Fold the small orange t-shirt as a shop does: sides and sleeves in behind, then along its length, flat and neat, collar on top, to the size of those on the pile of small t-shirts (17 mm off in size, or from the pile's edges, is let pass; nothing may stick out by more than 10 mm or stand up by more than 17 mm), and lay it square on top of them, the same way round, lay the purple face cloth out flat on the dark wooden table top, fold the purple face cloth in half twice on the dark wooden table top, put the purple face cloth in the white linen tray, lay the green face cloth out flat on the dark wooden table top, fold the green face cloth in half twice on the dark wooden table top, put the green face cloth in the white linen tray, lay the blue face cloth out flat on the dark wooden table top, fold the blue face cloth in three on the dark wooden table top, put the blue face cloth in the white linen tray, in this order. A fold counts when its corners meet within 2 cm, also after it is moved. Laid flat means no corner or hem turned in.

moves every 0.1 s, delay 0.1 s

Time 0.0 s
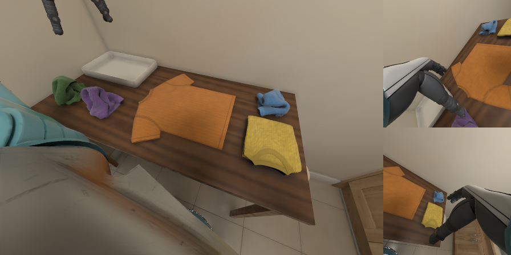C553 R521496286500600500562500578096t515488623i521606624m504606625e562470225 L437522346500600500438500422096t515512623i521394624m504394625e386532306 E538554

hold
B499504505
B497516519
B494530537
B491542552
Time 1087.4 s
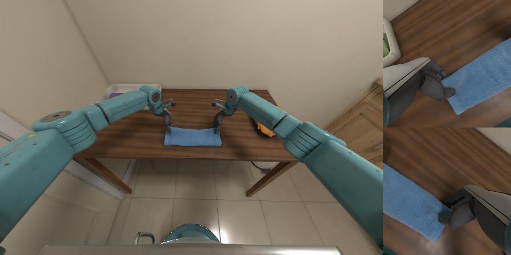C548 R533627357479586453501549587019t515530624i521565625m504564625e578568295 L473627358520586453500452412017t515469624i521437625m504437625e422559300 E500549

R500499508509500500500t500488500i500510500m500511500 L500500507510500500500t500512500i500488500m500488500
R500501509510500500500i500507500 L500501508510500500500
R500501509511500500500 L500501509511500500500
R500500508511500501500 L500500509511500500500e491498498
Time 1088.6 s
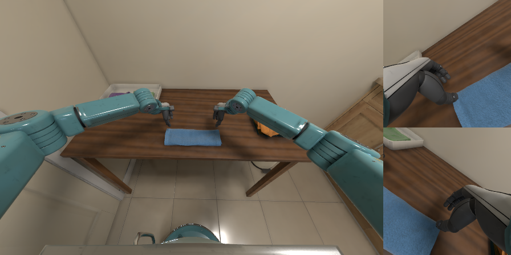C548 R533615365479598495501505600041t515519624i521575625m504575625e592569289 L473615366520598495500495400041t515481624i521425625m504425625e408556296 E500549

R500500500
hold
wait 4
L501501499
hold
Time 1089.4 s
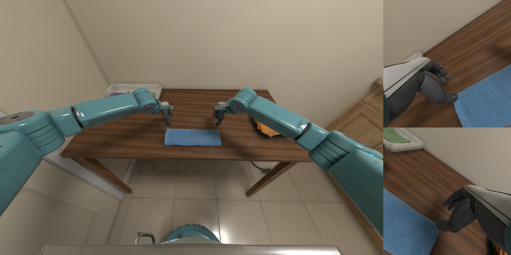C548 R533615365479598495501505600041t515519624i521575625m504575625e593569288 L473615366520598495500495400041t515481624i521425625m504425625e408556296 E500549

L500500500
hold
hold
R504501499500500503500 L496501499500501497500
R509501498500499507500 L490502498501501493500
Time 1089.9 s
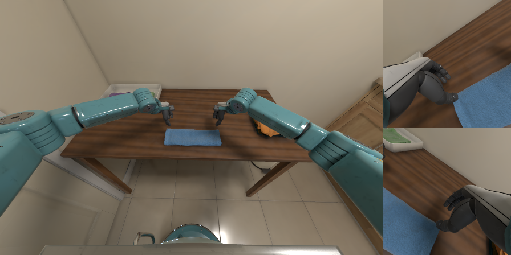C548 R533615364478597495501505600041t515519624i521575625m504575625e593569288 L473616365522598495499495400041t515481624i521425625m504425625e407556295 E500549

R516502497501498510500 L484503496501502489500
R520503497502498513500 L481502496501502487500e474503483
R521504496502498514500e524502481 L479503496502502486500e474502481
R521504496502498515500 L478503496502503485500
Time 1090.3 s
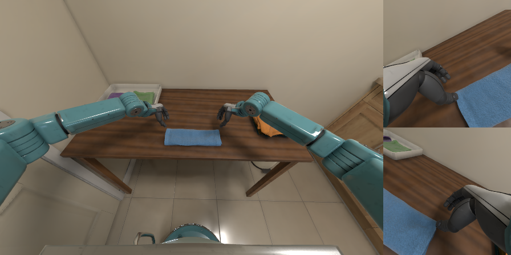C548 R539616363464593496498504600041t515519624i521575625m504575625e599571283 L467616364536593496496497400041t515481624i521425625m504425625e400558291 E500549

R521503496502497515500 L478504495501503485500
R522504496501498515500 L478504495501502485500
R522504496501498515500 L479504496502502485500
R521504496502498514500 L479503496502502486500
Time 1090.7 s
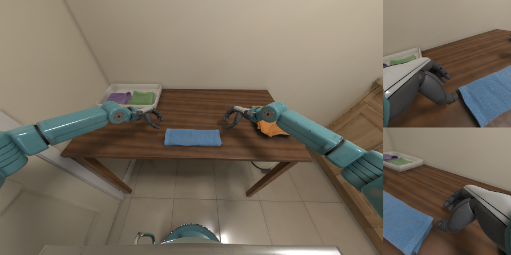C548 R547617362445584497494500600041t515519624i521575625m504575625e607572275 L459618362555584496492500400041t515481624i521425625m504425625e391560283 E500549

R517503497502498511500 L483503497501502488500
R512502498501499508500 L487502498501501491500
R506502499500499505500 L494501499501501495500
L498500499
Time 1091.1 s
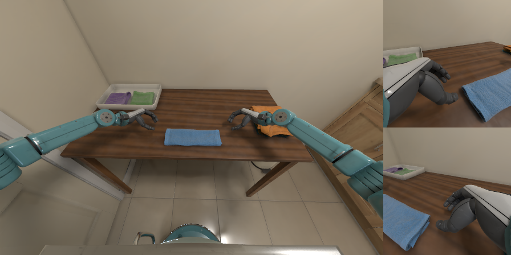C548 R553618360433574497492497600041t515519624i521575625m504575625e610575270 L452618361567574496490504401041t515481624i521425625m504425625e387565277 E500549

hold
hold
L503500497501499502500t500503500i500497500m500497500
L507499494502499504500t500509500i500492500m500491500
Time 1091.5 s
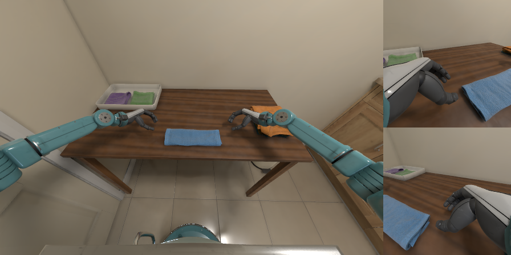C548 R553618360433574497492497600041t515519624i521575625m504575625e610575270 L452618361567574496490504401041t515481624i521425625m504425625e387565276 E500549

L510497490502498506500t500514500i500487500m500487500
L513497488503498507500t500517500i500484500m500484500e494481503
L514497486504497507500t500518500i500483500m500483500
L515497486504497507500t501517499i500486500m500483500
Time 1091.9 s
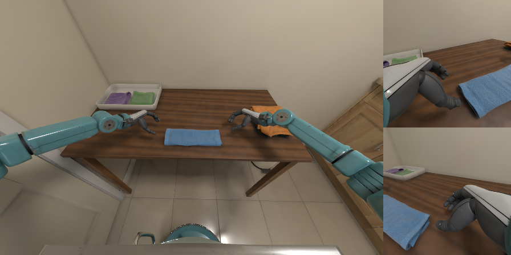C548 R553618360433574497492497600041t515519624i521575625m504575625e610575270 L457617356559581502493508401080t515500624i521406625m504406626e384559277 E500549

L513497488504497508500t501512499i500491500m500488500
L512498490504497508500i500494499
L512499491504497508500
L512499492504497508500
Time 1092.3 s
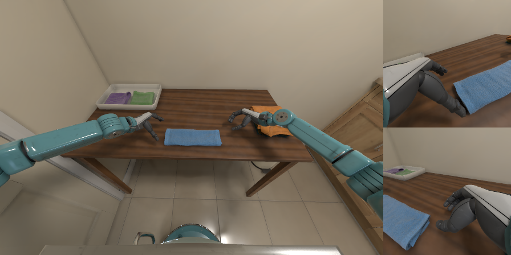C548 R553618360433574497492497600041t515519624i521575625m504575625e610575270 L462617352549586509496513401096t516512623i521395625m504394626e385564274 E500549

L511499493504497508500
L510499494504497509500
L510499495504497509500
L510500497504497508500
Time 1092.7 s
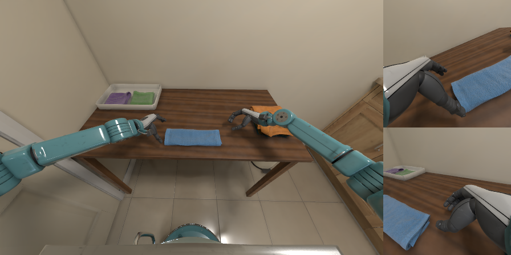C548 R553618360433574497492497600041t515519624i521575625m504575625e610575270 L466616349538591517498519402096t516512623i521394624m504394626e387568275 E500549

L510503498503498508500
L509505499502498508500
L509509499501498508500e513505509
L509513499501498508500e514506509
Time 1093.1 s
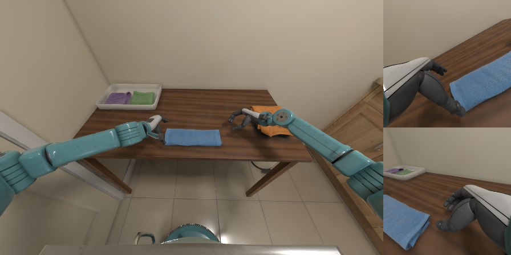C548 R553618360433574497492497600041t515519624i521575625m504575625e610575270 L469619349527594521500522402096t516512623i521394624m504394626e392571278 E500549

L508515499502498508500
R500500500 L506516499502498508500
L504517500501499506500
L502516500500499504500
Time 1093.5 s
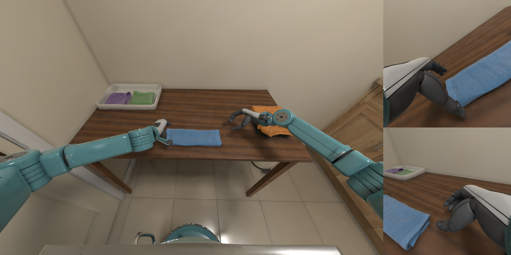C548 R553618360433574497492497600041t515519624i521575625m504575625e610575270 L472625349516596524499524403096t516512623i521394624m504394626e398575281 E500549

L500514502500500503500
L500510505500500501500
L500506507498500500500
L500503508495500500500
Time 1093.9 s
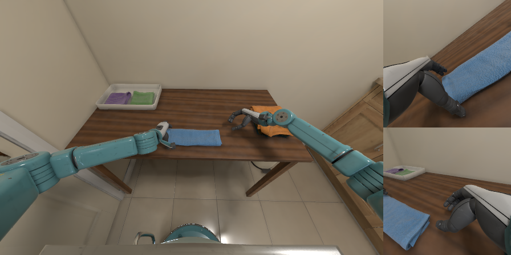C548 R553618360433574497492497600041t515519624i521575625m504575625e610575270 L472630350514596523499523403096t516512623i521394624m504394626e400577281 E500549

L500502507491500500500
L500504505489500500500
L500505503490500500500
L500505502493500500500e504493507
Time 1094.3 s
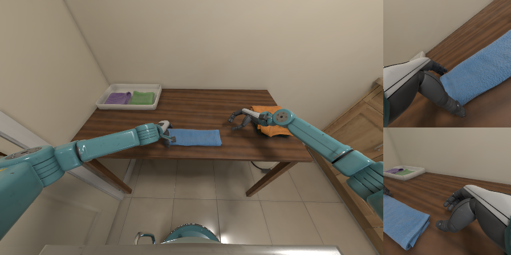C548 R553618360433574497492497600041t515519624i521575625m504575625e610575270 L472632352514599509499510400096t516512623i521394624m504394626e403574285 E500549

L501503501496500500500
hold
L500500499
hold
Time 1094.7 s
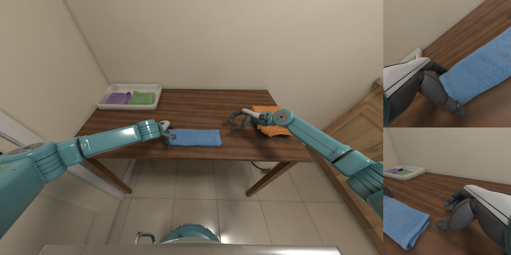C548 R553618360433574497492497600041t515519624i521575625m504575625e610575270 L472632352514599506499506400096t516512623i521394624m504394626e404573286 E500549

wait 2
L501499499t500498501i500502501m500502500
L501499498t499496502
L501499498t500491502i500502501m500501500
L501500498t500485503i500506502m500503500
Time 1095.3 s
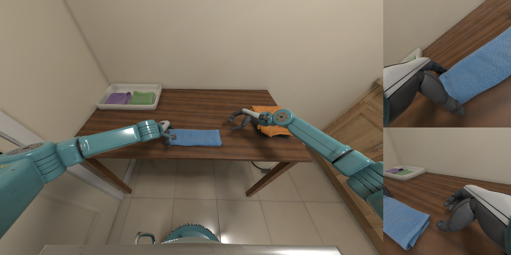C548 R553618360433574497492497600041t515519624i521575625m504575625e610575270 L472632352514599506499506400096t515510624i521396625m504396626e403573286 E500549

L500500498t500497501i500505501m500504500
L500500498t500500499i500503500m500504500
L500500498i500500499m500504500
L500500498i500497498m500504499
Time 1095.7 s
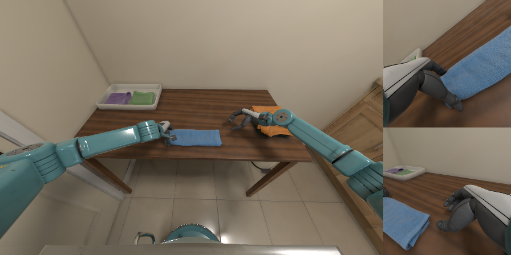C548 R553618360433574497492497600041t515519624i521575625m504575625e610575270 L472632351514599506499506400087t515504625i521404627m504400626e403573286 E500549

L500500498t500500499i500496498m500504500
L500500498t500499499i500496498m500503500
Lt500494501i500497499m500503500
Lt500486501i500502500m500505500
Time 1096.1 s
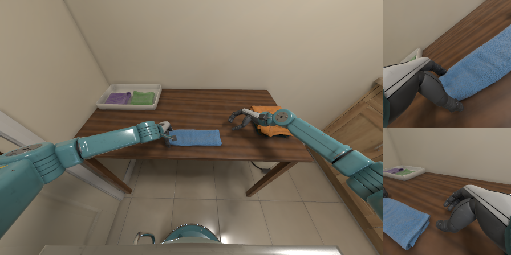C548 R553618360433574497492497600041t515519624i521575625m504575625e610575270 L472632350514599506499506400083t515502624i521405627m504404625e403573285 E500549

Lt500480501i500507501m500508500
Lt500483500i500506500
Li500503499m500506500
Lt500498499i500499498m500504500
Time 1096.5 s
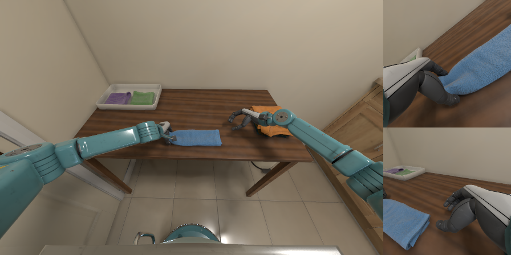C548 R553618360433574497492497600041t515519624i521575625m504575625e610575270 L472632350514599506499506400054t516483626i520416629m504412625e403573285 E500549

Li501499497m500506500
Lt500502499
Lm500504500
Li500501499m500505500
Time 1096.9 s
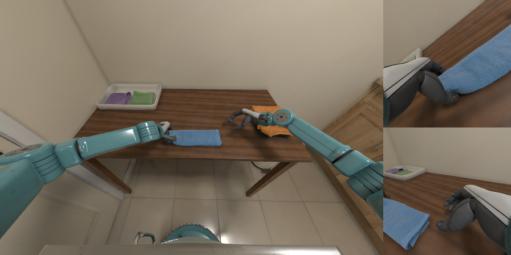C548 R553618360433574497492497600041t515519624i521575625m504575625e610575270 L472632350514599506499506400051t516483625i521416626m504418625e403573285 E500549

hold
L499500499t499502500i500499500m499500500
L498500498t499511501i500492500m500490500
L498501497t499520500i500485500m500481500
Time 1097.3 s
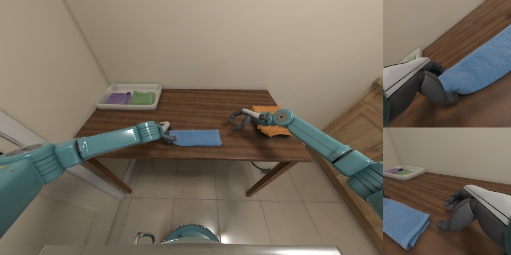C548 R553618360433574497492497600041t515519624i521575625m504575625e610575270 L472632350514599506499506400052t515485624i521416626m504420625e402573285 E500549

L499501497500500499500t500520500i500486500m500482500
L499500497
L500500498
L500499499498500500500
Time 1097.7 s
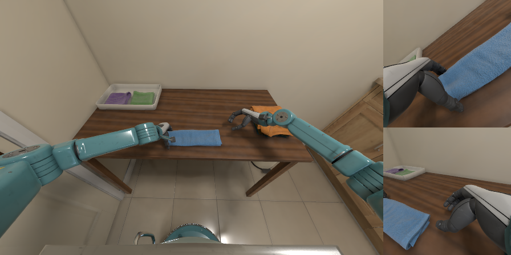C548 R553618360433574497492497600041t515519624i521575625m504575625e610575270 L472632349515599506499506400090t515505625i521400626m504401626e401573284 E500549

L501498500496500500500
L500496502493500500500
L500496503489500500500
L500494504486500500500
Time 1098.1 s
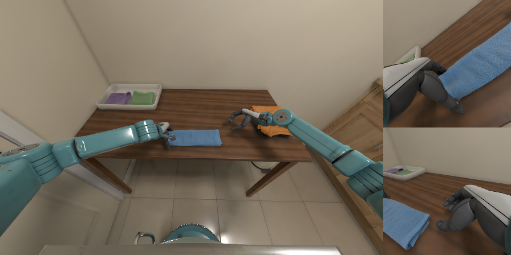C548 R553618360433574497492497600041t515519624i521575625m504575625e610575270 L472631349515599499499499400092t515507625i521400626m504400625e403571287 E500549

L500494505485500501500
L500494506486500500500
L500494506488500500500
L500495508489500500500
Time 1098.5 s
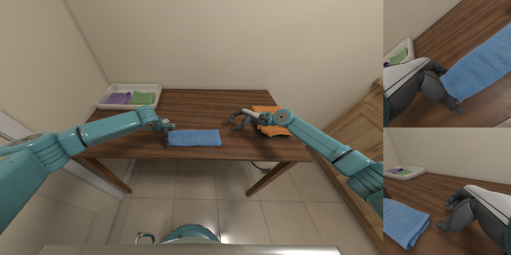C548 R553618360433574497492497600041t515519624i521575625m504575625e610575270 L472629350514597478499478402092t515507625i521400626m504400625e407567291 E500549

L500496510491500500500
L500497512494500500500
L500497513496500500500
L500496512499500500500
